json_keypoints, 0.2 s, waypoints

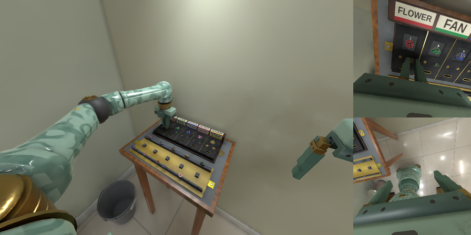R 418 -145 214, 0 0 -100, 0 -100 0, 110. L 593 387 23, 0 0 -100, 0 -100 0, 12. Base. Head 32 34. Camera 173 48 434, 70 45 -55, 54 -84 0
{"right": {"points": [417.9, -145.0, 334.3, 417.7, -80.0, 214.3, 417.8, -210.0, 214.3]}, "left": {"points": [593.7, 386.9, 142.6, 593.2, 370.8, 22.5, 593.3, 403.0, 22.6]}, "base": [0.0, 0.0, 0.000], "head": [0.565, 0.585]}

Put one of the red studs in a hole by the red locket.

{"right": {"points": [417.6, -145.0, 334.4, 417.5, -80.1, 214.3, 417.5, -210.1, 214.4]}, "left": {"points": [593.2, 386.3, 137.9, 592.8, 375.2, 17.9, 593.0, 397.7, 17.9]}}
